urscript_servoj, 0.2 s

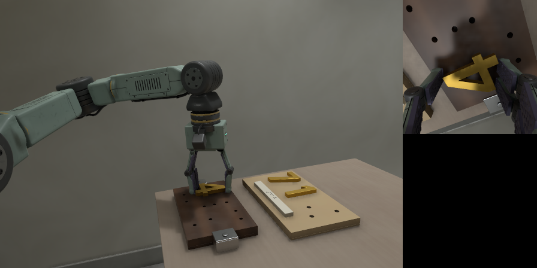R joints -69 97 81 117 79 94 73, 648 67 39, 0 -1 -100, -84 54 0, 67. Torso joints 561. Camera 452 -486 320, 30 92 -26, 94 -33 -8
servoj([-1.1957, 1.7010, 1.4187, 2.0421, 1.3817, 1.6408, 1.2804])
rq_move(112)
set_torso([0.561])

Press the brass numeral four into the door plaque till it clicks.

servoj([-1.1944, 1.6823, 1.4500, 2.0475, 1.4112, 1.6223, 1.2807])
rq_move(131)
